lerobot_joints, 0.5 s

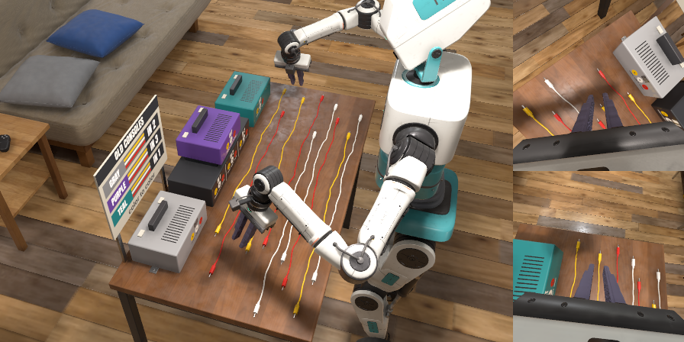R joints 95 45 -105 86 -103 98 -49, 506 -387 140, -5 -43 -90, -100 3 5, 22. L joints 25 64 -15 113 -120 96 -93, 462 416 137, 29 7 -95, 84 -50 22, 22. Torso joints 389. Base. Camera 116 1309 1343, 23 -68 -70, -95 -31 -1
{"right_j1.pos": 95.5, "right_j2.pos": 45.5, "right_j3.pos": -105.4, "right_j4.pos": 86.3, "right_j5.pos": -102.9, "right_j6.pos": 97.9, "right_j7.pos": -48.8, "right_grip.pos": 17, "left_j1.pos": 24.6, "left_j2.pos": 64.0, "left_j3.pos": -15.4, "left_j4.pos": 112.5, "left_j5.pos": -120.1, "left_j6.pos": 95.5, "left_j7.pos": -93.1, "left_grip.pos": 17, "t1.pos": 388.8, "forward.pos": 0.0, "left.pos": 0.0, "turn_left.pos": 0.0}

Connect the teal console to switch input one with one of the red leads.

{"right_j1.pos": 91.1, "right_j2.pos": 35.6, "right_j3.pos": -106.5, "right_j4.pos": 79.8, "right_j5.pos": -105.4, "right_j6.pos": 95.8, "right_j7.pos": -43.3, "right_grip.pos": 17, "left_j1.pos": 45.8, "left_j2.pos": 51.4, "left_j3.pos": -39.9, "left_j4.pos": 94.9, "left_j5.pos": -137.9, "left_j6.pos": 104.7, "left_j7.pos": -79.8, "left_grip.pos": 17, "t1.pos": 389.4, "forward.pos": 0.0, "left.pos": 0.0, "turn_left.pos": 0.0}
